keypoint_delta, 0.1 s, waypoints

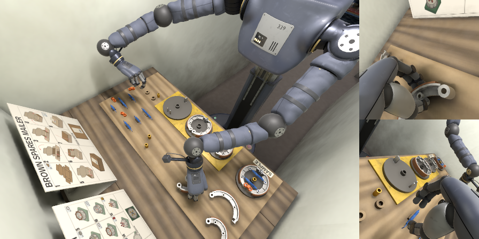R -190 656 645, 15 97 -19, 91 -21 -36, 31, tips 15 24 124, 24 70 125, 7 70 126, -10 41 66, -21 39 59. L 72 766 155, 0 100 0, -16 0 99, 17, tips 16 -30 124, 23 -62 125, 6 -62 125, -10 -40 63, -21 -40 56. Base. Camera 800, 3 83 55, 100 -3 0

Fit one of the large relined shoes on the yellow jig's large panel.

R501500498499500502499500502t500499500i500499500m500501500r500500500l501500499 L494448509505501486495501514t502479492i499510498m499510495r500500496l500500498 B500500500
